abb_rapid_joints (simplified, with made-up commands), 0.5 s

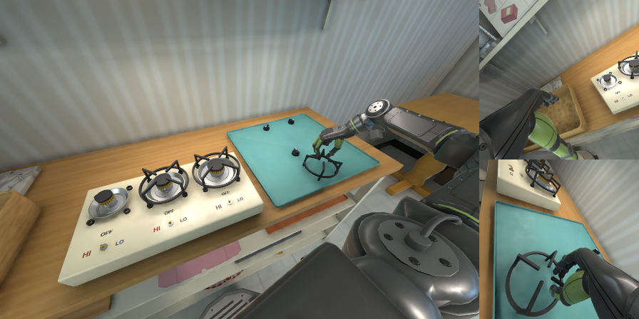R joints 78 100 -85 75 129 -69 -71, 333 -600 927, 0 1 -100, 79 61 0, 19, tips 15 29 124, 23 64 125, 6 64 125, -10 40 66, -22 39 60. L joints 27 122 18 102 122 -89 19, 302 387 1290, 0 0 -100, -100 0 0, 96, tips 15 12 123, 21 -106 124, 4 -106 125, -13 -107 122, -28 -104 102. Torso joints 387. Base. Head -32 43. Camera 90 -45 1361, 62 -38 -68, -52 -85 0
T_ROB_R: MoveAbsJ [78.0,100.0,-85.4,75.0,129.3,-69.0,-71.5], v10, fine, tool0;
T_ROB_R: g_MoveTo 19.5;
T_ROB_R: Set_thumb [15.1,29.4,124.4];
T_ROB_R: Set_index [23.4,63.7,125.3];
T_ROB_R: Set_middle [6.3,64.0,125.2];
T_ROB_R: Set_ring [-9.6,40.2,66.3];
T_ROB_R: Set_little [-21.5,39.0,59.8];
T_ROB_L: MoveAbsJ [26.9,122.1,18.3,101.5,122.2,-89.4,19.5], v10, fine, tool0;
T_ROB_L: g_MoveTo 96.0;
T_ROB_L: Set_thumb [15.0,12.0,123.1];
T_ROB_L: Set_index [21.1,-105.6,124.2];
T_ROB_L: Set_middle [4.0,-106.2,125.3];
T_ROB_L: Set_ring [-12.6,-106.9,121.5];
T_ROB_L: Set_little [-28.1,-104.4,102.2];
Set_torso [386.9];
Set_base [0.0,0.0,0.0];
Set_head [-31.5,43.0];

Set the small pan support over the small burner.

T_ROB_R: MoveAbsJ [78.0,99.9,-85.5,74.9,129.3,-68.9,-71.6], v10, fine, tool0;
T_ROB_R: g_MoveTo 7.5;
T_ROB_R: Set_thumb [15.1,36.3,124.4];
T_ROB_R: Set_index [23.5,56.8,125.4];
T_ROB_R: Set_middle [6.3,56.9,125.3];
T_ROB_R: Set_ring [-9.7,40.2,66.7];
T_ROB_R: Set_little [-21.2,39.2,60.4];
Set_base [0.0,-0.1,0.0];
